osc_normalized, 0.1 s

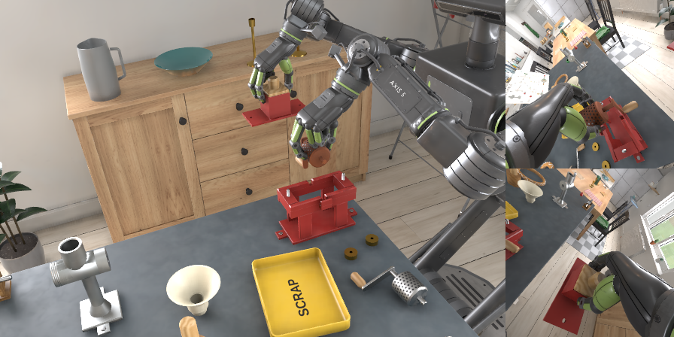R 470 -204 225, 0 0 -100, 100 0 0, 52, tips 15 12 124, 24 79 126, 6 79 126, -10 42 56, -22 41 52. L 485 61 215, 2 -1 -100, -100 1 -2, 41, tips 15 -18 124, 24 -75 126, 6 -75 125, -10 -42 57, -22 -41 51. Base. Camera 870 861 779, -24 -79 -56, -93 35 -8

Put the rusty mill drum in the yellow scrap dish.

[0.001, 0.003, 0.000, 0.000, 0.000, 0.000, 0.22, 0.000, 0.000, 0.000, 0.000, 0.000, 0.000, 0.000, 0.000, 0.000, 0.000, 0.000, 0.000, 0.000, 0.000, 0.000, 0.066, 0.107, 0.048, -0.039, -0.057, -0.027, 0.44, 0.000, 0.000, 0.000, 0.000, 0.000, 0.000, 0.000, 0.000, 0.000, 0.000, 0.000, 0.000, -0.003, -0.008, -0.007, 0.000, 0.000, 0.000]
